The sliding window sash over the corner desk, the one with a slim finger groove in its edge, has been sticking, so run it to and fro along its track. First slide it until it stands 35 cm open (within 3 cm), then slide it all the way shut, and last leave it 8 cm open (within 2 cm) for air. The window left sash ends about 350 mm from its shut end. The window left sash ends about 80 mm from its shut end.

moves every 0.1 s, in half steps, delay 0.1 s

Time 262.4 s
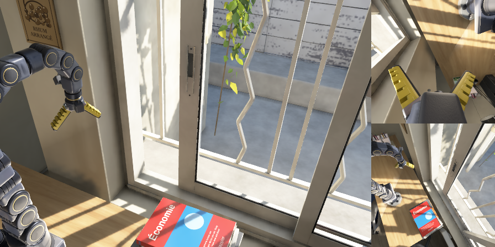C534 R422636453492599507419498442088e405575408

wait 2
R505502504503498500500
R508504509505496496500
R513504515509492495500
R521506522513488493500e503504502
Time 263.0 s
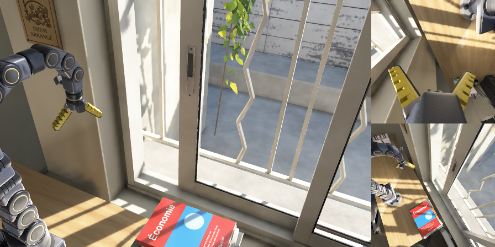C534 R423637454493599509420499441088e406575408

R529508525516486489500e502504504
R535508530519482485500e506506502
R540506531521480483500e509506502
R547506534524478478500e509508502
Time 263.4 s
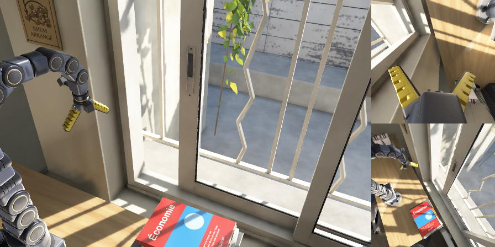C534 R429638459499598520427513433088e407576409

R553506536525476474500e510508503
R556504536523476470500e512510501
R563500533523474464500e512510501
R568496533522474459500e512510501
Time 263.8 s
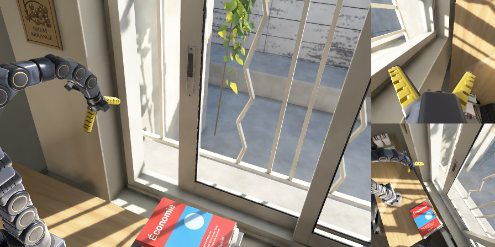C534 R440639467512592537444537426088e410578410

R572494528520476455500e513512500
R574490522518476451500e513512500
R576486516514476445500e513514500
R577480512512480441500e514514498
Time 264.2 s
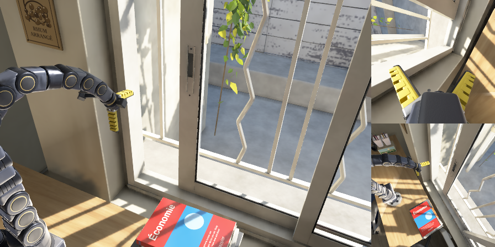C534 R455638473531578554475562425088e413580410

R575476505509484439500e514514498
R572474495503486437500e514514498
R569472490501490437500
R564470486498494438500
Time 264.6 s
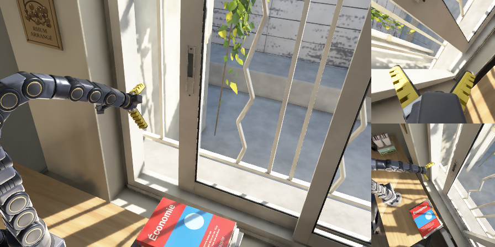C534 R472633474554555564514568428088e416583410

R556470480494498439500e511514499
R551468476490500441500e515512494
R548468471488504443500e512512497
R538470471488504447500e508512499
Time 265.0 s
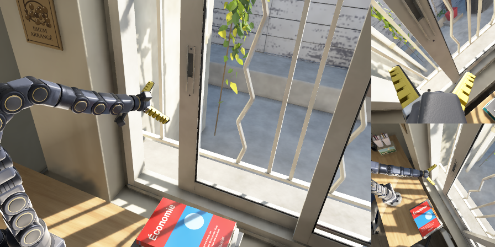C534 R484626470572529563544551426088e419586410

R530472470488506453500e508510499
R526474472487508457500e508510499
R524476473488510463500e508508499
R518478476489510469500e506508499
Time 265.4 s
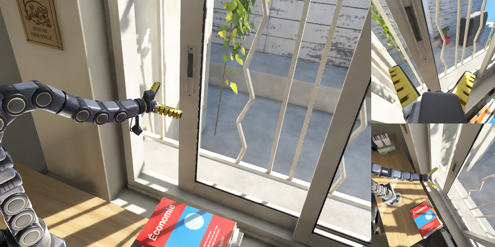C534 R492620464581507558555526420088e421588409

R513482480491508473500e504506501
R508488483493506479500e503506500
R505492486495504486500e503504500
R503496492496504492500e503502500
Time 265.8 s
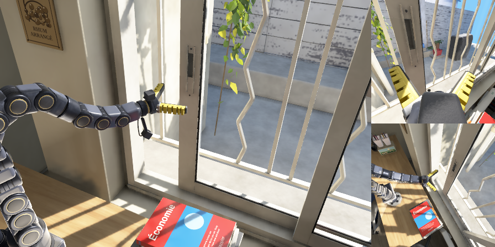C534 R495616459585494553553509416088e422589409

R501498498498502496500e502502501
hold
R500498500
hold
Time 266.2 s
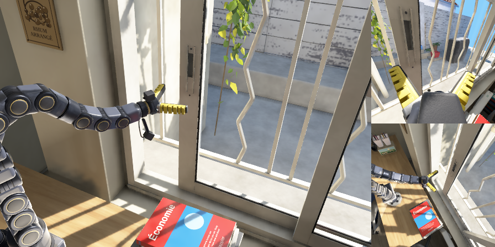C534 R495615458585492552552505415088e423589409

R502498501
R521490509
R545476520
R559468528
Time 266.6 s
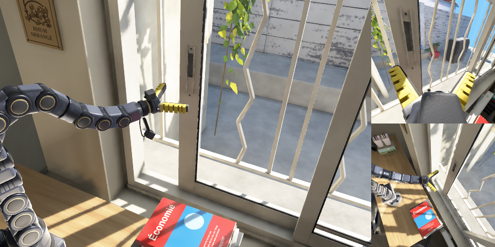C534 R497614459585491552552505415088e424589409

R564462532
R556472533
R544480531
R529488528
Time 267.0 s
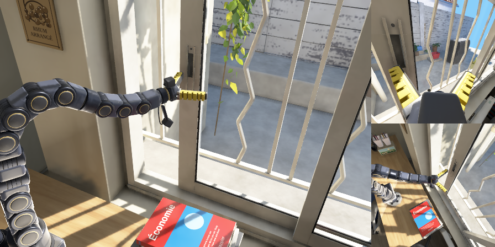C534 R510607466585492552552505415088e433589414

R520496523
R511496519
R509498515
R509500512
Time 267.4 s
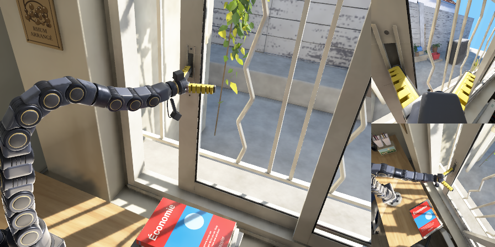C534 R515605471585492552552505415088e436590419

R507500511
R505500506
hold
hold
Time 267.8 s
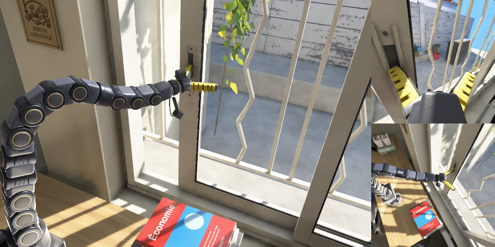C534 R516605472585492552553505415088e438590420

R504500501
R510500500
R516500495
R525502491
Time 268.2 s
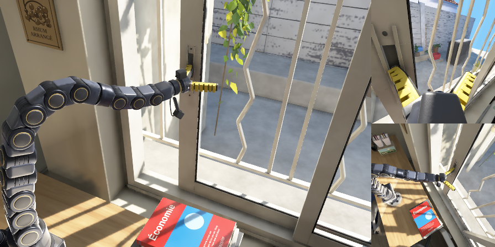C534 R516605473584492553554505416088e438590420

R536502483502508501500
R548502477502510501500
R559502470503512500500
R564502466503512500500
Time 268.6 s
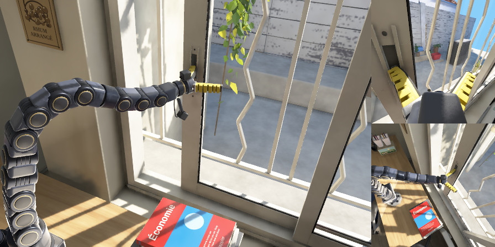C534 R520605471584492553554505416088e442591418

R572502462502512501500
R579502460504514501500
R583504455506516499500
R583504455506516499500
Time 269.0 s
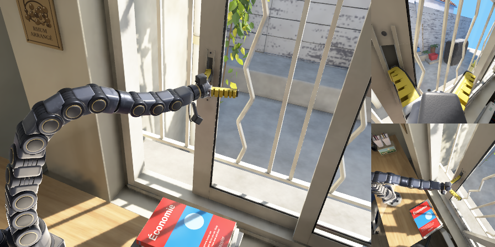C534 R532605464586491549550506414088e451593414

R577502459504516501500
R569502463504514501500
R559502470503512500500
R548502477504510498500
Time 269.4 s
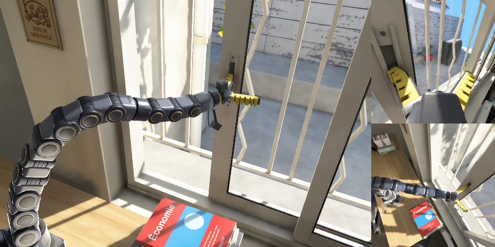C534 R548606456590489542543509410088e463599412

R536504483506508499500
R527502488503508500500
R519502492
hold
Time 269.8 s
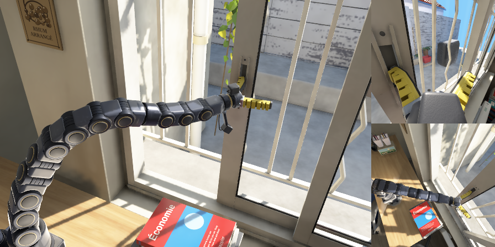C534 R553606453591488540541511409088e465600412

R511502496
hold
R510502497
R505502504
R500502510500504500500
R495500516499502502500
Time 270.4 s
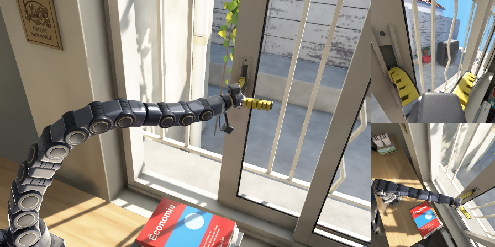C534 R553606453591488539541511409088e465600412

R490500523497500500500
R488500526
R484500528497500500500
R480500530497498500500
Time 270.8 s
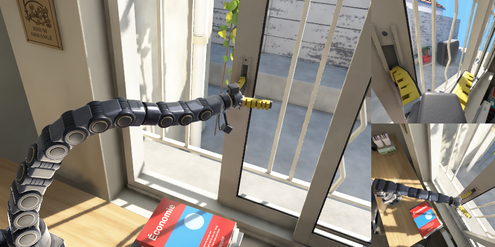C534 R552606453591488540541510409086e465600412

R476500532
R467500536497498500500
R462498539494496501500
R457498543494494501500
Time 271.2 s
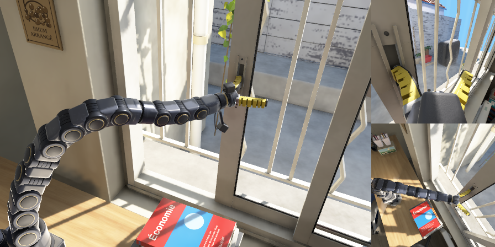C534 R549606455590488541542510410084e462599412

R450500545
R444500550496494502500
R437498552494492501500
R430498555494492501500
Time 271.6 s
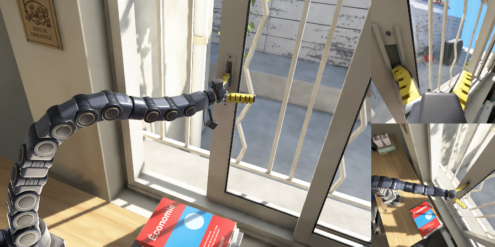C534 R540606459589489545546509411083e457596413

R426498556494494501500
R426498556496494499500
R426498556497496500500
R427500555497496500500
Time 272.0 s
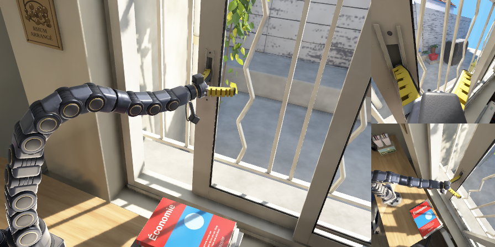C534 R526605467586490551551506414083e447592416

R427498552
R428498551497500500500
R428498551
R428500551500500500500
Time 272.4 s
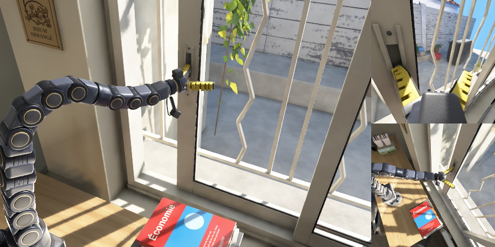C534 R512605475584491554554505416084e435590421

R424500550
R424498550
R425498548498502499500
R428498548
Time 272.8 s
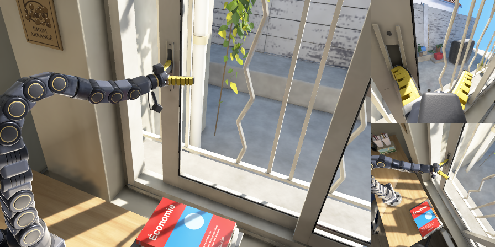C534 R497605482583492555555506417084e421590428

R432498546
R438498541
R446498537
R457498533
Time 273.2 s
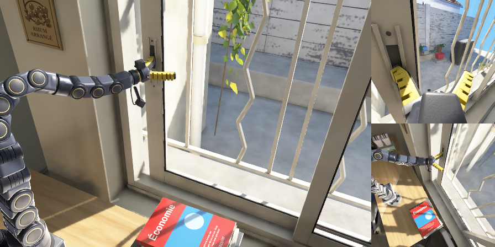C534 R484605489583492555556505417086e407592433

R466498527
R474498523
R483498519
R484498518e474524520
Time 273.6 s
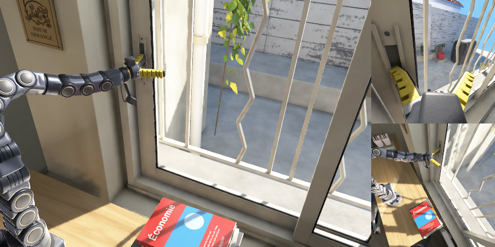C534 R476605493583492556556505417087e398596436

R485498516
R484498518
R483498519
R483498519
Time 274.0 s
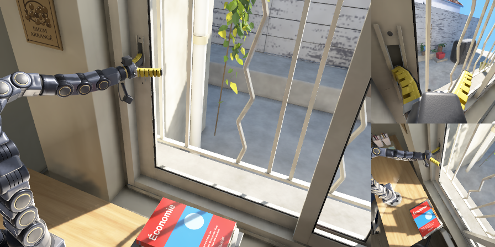C534 R474605494583492555555505417083e395598438

hold
hold
hold
hold
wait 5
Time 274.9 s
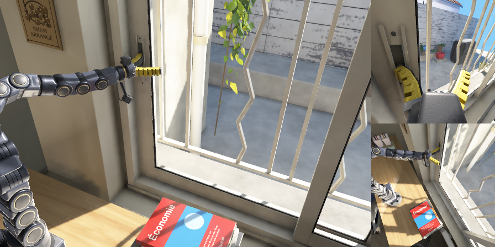C534 R474605494583492555555505417080e394598438

R497500510
R505500504503504500500
R508500499503506500500
R506498495503508500500
R508498493503510500500
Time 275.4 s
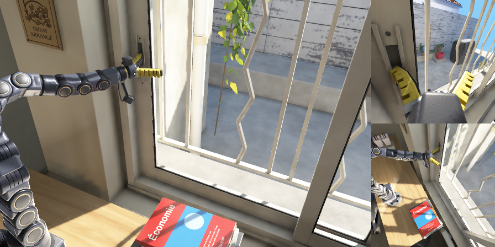C534 R475605493584492554555505416087e396597438

R509500492503512500500
R516500489503514500500
R525500484503514502500
R538500477503516502500e521500509
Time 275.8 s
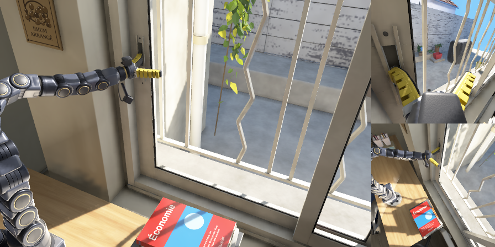C534 R475605492586491551551505414088e394599439

R553500468504518501500
R565500462504518501500
R571502461504518501500
R567502463504516501500
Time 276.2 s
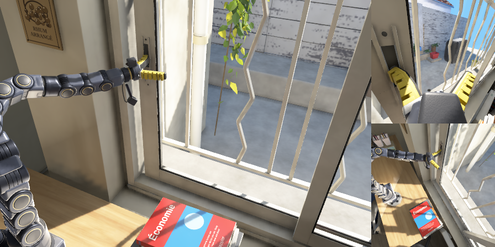C534 R481605489589492546546506411088e397600440

R559502467504514501500
R547500476503512500500
R535500481502510501500
R524500488
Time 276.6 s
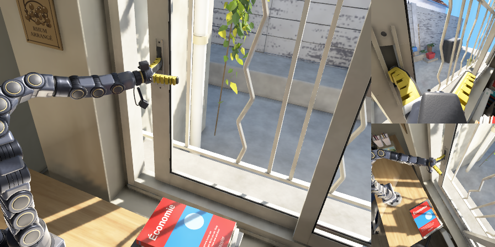C534 R490606483591491541541507409088e404598439

hold
hold
hold
Re513496503
Re518488496
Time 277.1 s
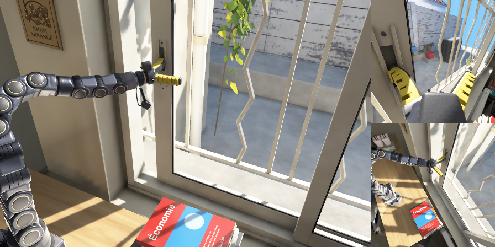C534 R492606483591492541541506409088e406597439

Re523482493
Re525482491
R511502496e526484492
Re526486492
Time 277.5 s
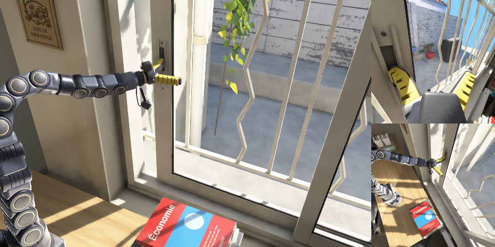C534 R492605482591492541541506409088e408594437

Re523488493
R502502497
R494500498
R492500497
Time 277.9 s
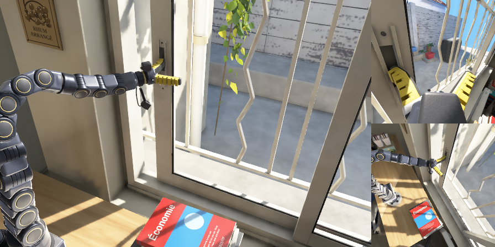C534 R492606482591492540540507409088e411592434

R492500494
R490500487
R485502481
R472504474
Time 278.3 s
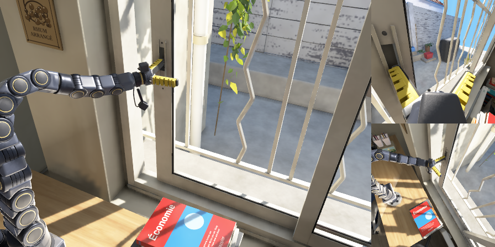C534 R490606480592492538538507408088e409592433

R459508465
R444514462
R437516464e456496459
R444514467e468494460
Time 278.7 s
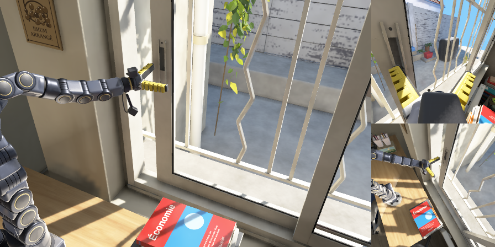C534 R481608474592492538538508408088e401591427

R458510475e484494465
R478506486e496496482
R492502497e501498493
hold
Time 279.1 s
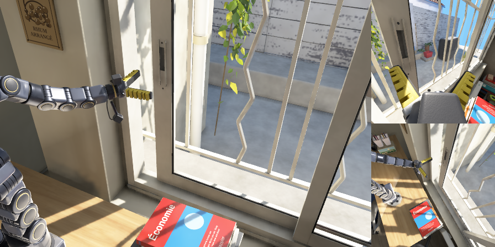C534 R472610468592492538538508408088e396590420

hold
hold
hold
hold
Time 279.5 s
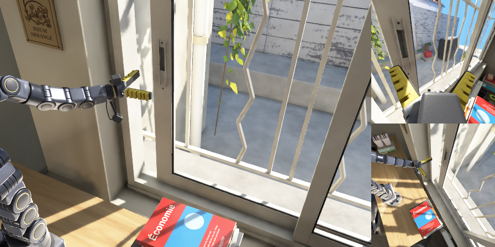C534 R472610468592492537538508408088e396590420

hold
hold
hold
hold
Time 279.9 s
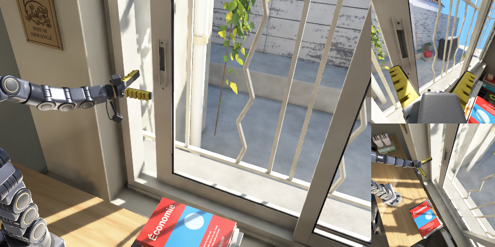C534 R472610468592492537538508408088e396590420

done
